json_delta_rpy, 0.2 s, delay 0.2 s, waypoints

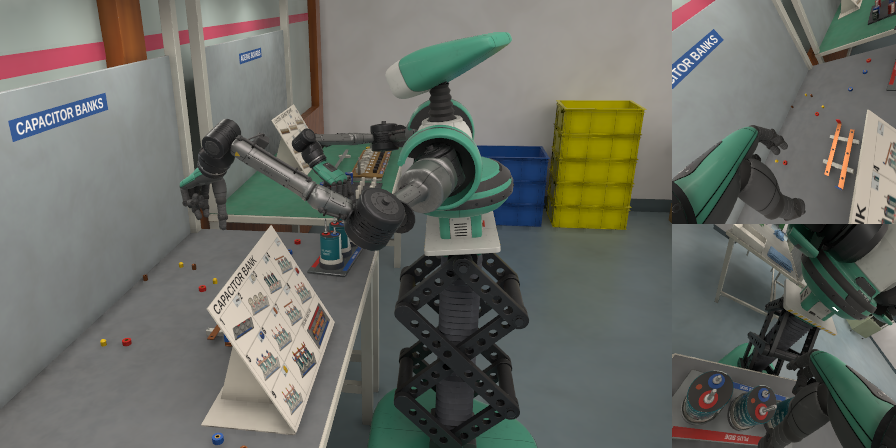R 346 -174 180, -3 0 -100, -92 38 2, 71, tips 15 -12 123, 15 105 124, 6 43 76, -10 40 66, -21 39 59. L 519 418 345, 0 -1 -100, -76 65 -1, 73, tips 15 -3 125, 24 -91 126, 6 -91 126, -10 -40 66, -21 -39 59. Base. Camera 39 1565 784, 17 -92 -36, -99 -17 -3

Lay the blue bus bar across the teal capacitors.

{"right": {"position": {"x": -0.4, "y": -0.2, "z": 31.9}, "thumb": {"thumb_x": 0.1, "thumb_y": 0.0, "thumb_z": 0.5}, "index": {"index_x": 0.5, "index_y": 1.3, "index_z": -0.5}, "middle": {"middle_x": 0.2, "middle_y": 0.0, "middle_z": -1.0}, "ring": {"ring_x": 0.0, "ring_y": 0.0, "ring_z": 0.1}, "little": {"little_x": 0.2, "little_y": 0.0, "little_z": 0.1}}, "left": {"position": {"x": 0.4, "y": 0.4, "z": -0.2}, "thumb": {"thumb_x": 0.1, "thumb_y": -0.3, "thumb_z": 0.0}, "middle": {"middle_x": 0.0, "middle_y": -0.2, "middle_z": 0.0}, "ring": {"ring_x": -0.1, "ring_y": 0.0, "ring_z": 0.0}, "little": {"little_x": -0.5, "little_y": 0.0, "little_z": -0.6}}}
